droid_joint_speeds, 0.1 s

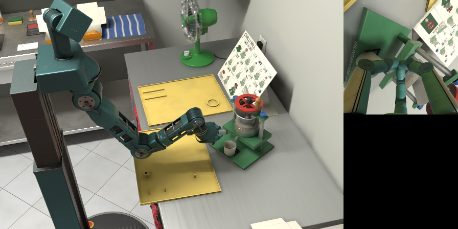R joints 7 25 102 11 -111 -30, 624 30 100, 75 40 -52, 45 26 86, 1, tips 0 -13 148, 1 1 148, -10 6 148. Torso joints 661. Base. Camera 179 -1266 1356, 13 75 -64, 98 -20 -4

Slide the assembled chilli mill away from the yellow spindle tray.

[-0.15, -0.18, -0.08, -0.06, 0.28, 0.08, 0.93, 0.000, 0.000, 0.000, 0.000, 0.000, 0.000, 0.000, 0.000, 0.000, 0.000, 0.000, 0.000, 0.00]
